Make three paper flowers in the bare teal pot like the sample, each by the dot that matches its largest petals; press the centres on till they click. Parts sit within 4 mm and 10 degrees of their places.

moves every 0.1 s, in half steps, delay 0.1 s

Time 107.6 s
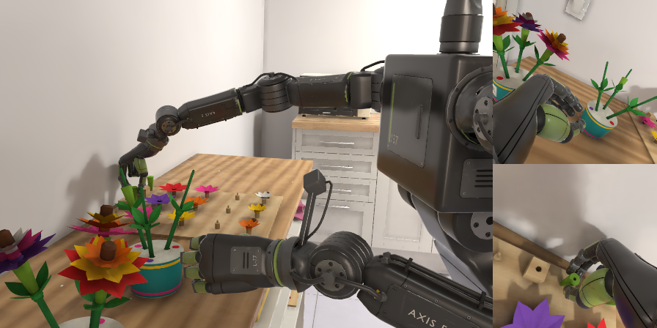C514 R426590560500600500406500533013t515531625i524560626m506558626r490540566l478539559e524523555 L488570409466540585594517530011t515466624i521440625m504440625r488440622l472438609e593574340

Ri500494500
Rt500505499i500499499m500497499
Rt501511497i499499498m500495498r500500498l500500499
Ri499499499r500500497l501500497
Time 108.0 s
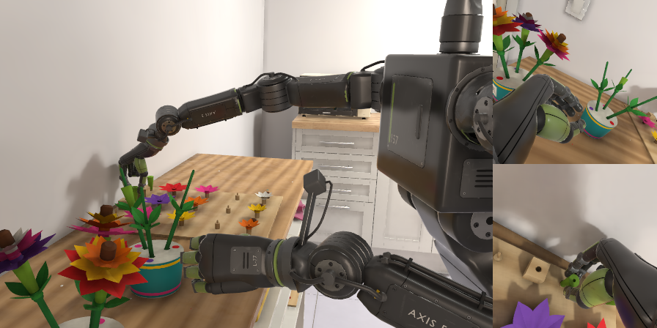C514 R426590560500600500406500533011t514530625i524555626m507557626r490540566l478539559e524523555 L488570409466540585594517530011t515466624i521440625m504440625r488440622l472438609e593574340

R502496498i499497499
R502484498t501507498r500500497l501501497
R502466498m499495498r500500497
R505444493502498500500l500500498
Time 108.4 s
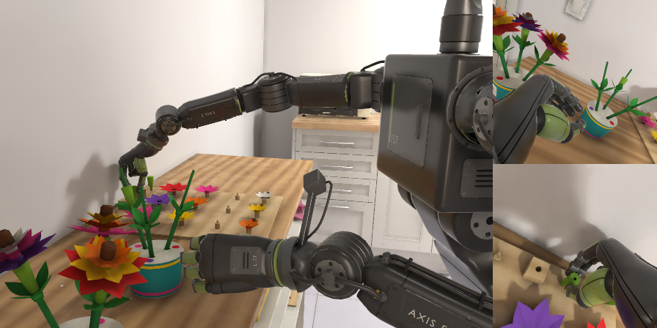C514 R426589560500600500406500533009t515533624i524557626m507556626r490540563l479540556e524523555 L488570409466540585594517530011t515466624i521440625m504440625r488440622l472438609e593574340

R506428481502492498500r500501497l500500498
R511422457504488496500
R518422434506486497500
R522428416506484497500t501508498i499496498r500501499l500501499
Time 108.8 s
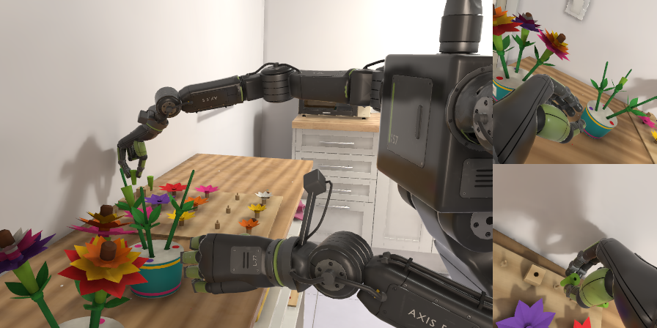C514 R427576556500600502404500529009t515532624i524557626m506556626r490541559l479540554e526516558 L488570409466540585594517530011t515466624i521440625m504440625r488440622l472438609e593574340

R522436408504482496500i499495498r500501499
R523444404505482494500t501509498m500495498r500501498l500501499
R523448402507484495500t501510498l500501499
R524452398506484497500r500501498l500501498
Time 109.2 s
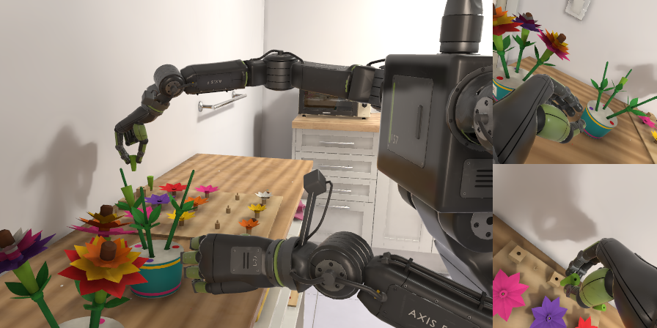C514 R432562537502600506401501517009t515532624i524557625m506556626r490542558l478541553e526509558 L488570409466540585594517530011t515466624i521440625m504440625r488440622l472438609e593574340

R526456396506484497500e483470472
R526460398504484496500e480468466
R526462398504484496500
R526464396507482495500
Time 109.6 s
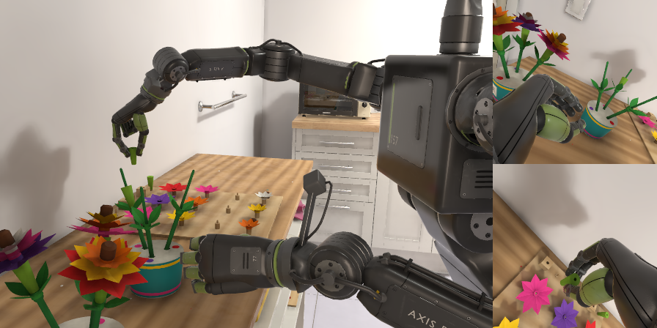C514 R437553515503599511400503505008t515533625i524557625m506556626r490543556l478542551e523502552 L488570409466540585594517530011t515466624i521440625m504440625r488440622l472438609e593574340

R526464394507482495500t501509498
R526468394504484496500t501507498i499496499m500496498l501499501
R526468396504484496500r500500501
R526470396506484497500l501499502
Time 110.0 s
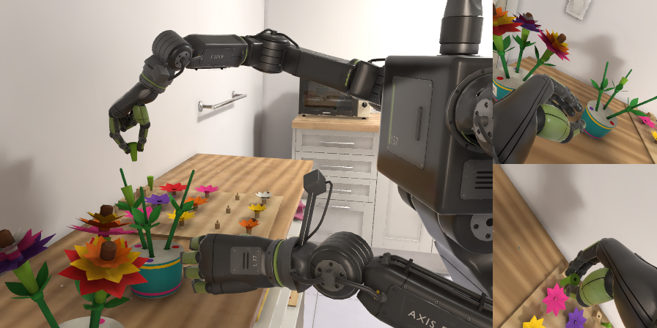C514 R442546492505599516400506492009t515532625i524557625m506556626r490543556l478542551e518497542 L488570409466540585594517530011t515466624i521440625m504440625r488440622l472438609e593574340

R526472394506484497500r500499502
R526474394504484496500
R526474394504482496500
R528476394504482496500
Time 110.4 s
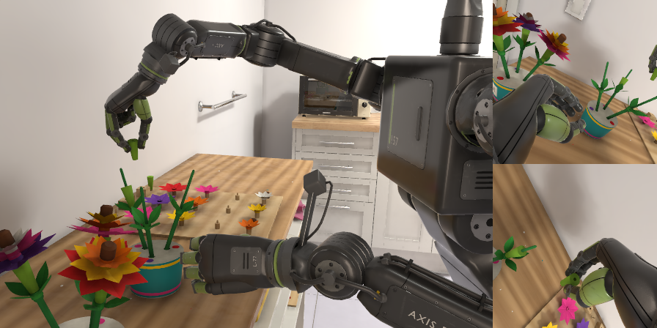C514 R447540469505598521402509481009t515532625i524557625m507556626r490542558l479541553e513493527 L488570409466540585594517530011t515466624i521440625m504440625r488440622l472438609e593574340

R528478394506484499500
R528482396506484499500
R528484394504484496500
R528486396504484496500
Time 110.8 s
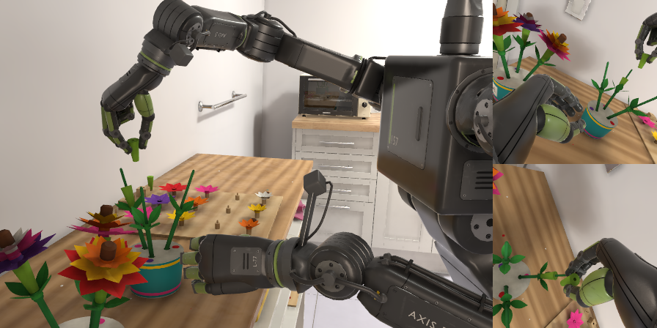C514 R453536446504596527406513469009t515532625i524557625m507556626r490542559l479541553e511490509 L488570409466540585594517530011t515466624i521440625m504440625r488440622l472438609e593574340

R528490398504484498500e503508402
R524498414504486498500e505518416
R520506434504488498500
R514512461502492498500
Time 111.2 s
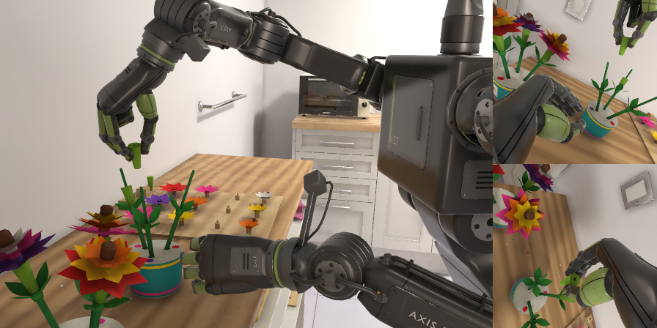C514 R458535424503595531410516459009t515532625i524557625m507556626r490542559l479541553e511491489 L488570409466540585594517530011t515466624i521440625m504440625r488440622l472438609e593574340

R510516481500494500500
R506512497
R504504502
hold
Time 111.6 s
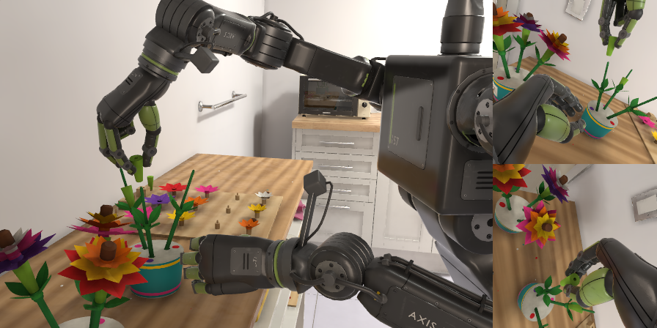C514 R460538418503595532412518455009t515532625i524557625m507556626r490542559l479541553e512493484 L488570409466540585594517530011t515466624i521440625m504440625r488440622l472438609e593574340

hold
hold
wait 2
R503498506
hold
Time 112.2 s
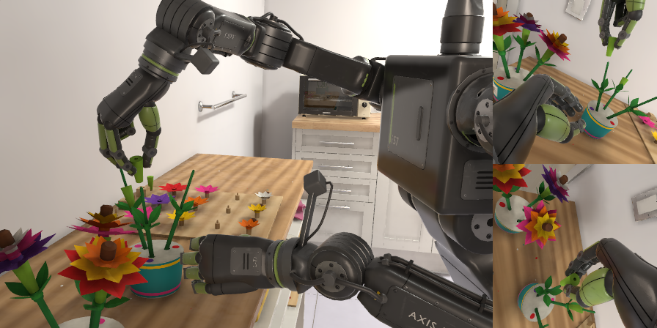C514 R460538418502595532412517455009t515532625i524557625m507556626r490542559l479541553e512493484 L488570409466540585594517530011t515466624i521440625m504440625r488440622l472438609e593574340

hold
hold
R504502502508500501500
R504506502514500502500
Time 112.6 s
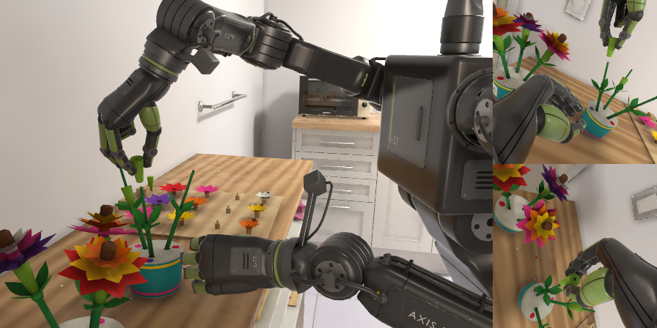C514 R460538419502595532412517455009t515532625i524557625m507556626r490542559l479541553e512493485 L488570409466540585594517530011t515466624i521440625m504440625r488440622l472438609e593574340

R504506502
R504504504504498502500
R501506508
R501506508500500500500
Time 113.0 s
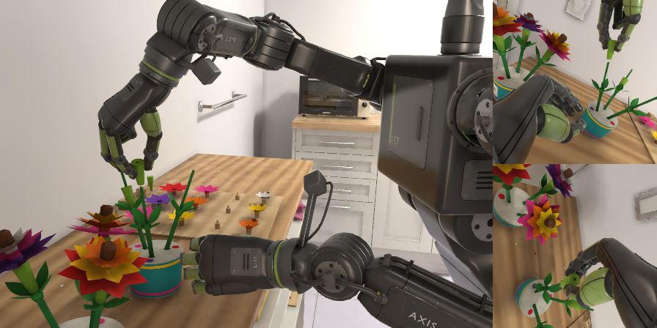C514 R460539419501592538412519456009t515532625i524557625m507556626r490542559l479541553e513493482 L488570408466540585594517530011t515466624i521440625m504440625r488440622l472438609e593574340

R503506506
R504506504
R503508506
R503512508e493518507
